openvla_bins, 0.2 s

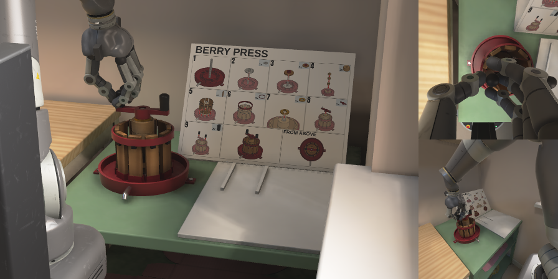R -211 -105 1604, 11 82 56, 98 2 -21, 16, tips 0 -15 174, 30 5 174, 0 24 179, -30 5 173. Base. Camera 683, 1 -93 -36

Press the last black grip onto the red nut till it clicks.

128 132 129 128 128 129 1 128 128 128 128 128 128 128 128 127 128 128 128 128 128 128
